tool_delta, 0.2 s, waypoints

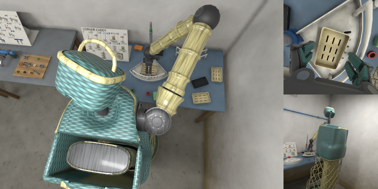R -7 1180 693, -1 100 4, -14 4 -99, 98. Base. Camera 1297, -6 94 35, 100 6 0

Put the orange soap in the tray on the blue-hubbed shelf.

R502501465501501500470 B500500500
